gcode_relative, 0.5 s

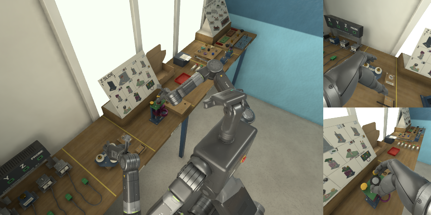R 523 -98 204, 56 25 -79, 40 -92 0, 39, tips 15 20 124, 23 74 125, 6 74 125, -10 40 65, -22 39 60. L 440 303 214, 49 -59 -64, -77 -64 0, 96, tips 15 12 123, 21 -106 124, 4 -106 125, -13 -107 122, -28 -104 102. Base. Camera -135 555 1145, 47 -48 -74, -73 -68 -2

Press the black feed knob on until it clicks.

T1 G91 G1 X3.7 Y4.1 Z6.2 A0.0 B0.0 C0.0 S2.2
T1 M100 (thumb) 2.1 21.7 -7.8
T1 M100 (index) -0.9 -10.2 -2.6
T1 M100 (middle) -1.0 -11.0 -4.4
T1 M100 (ring) 0.1 0.0 -3.1
T1 M100 (little) 0.4 0.3 -2.5
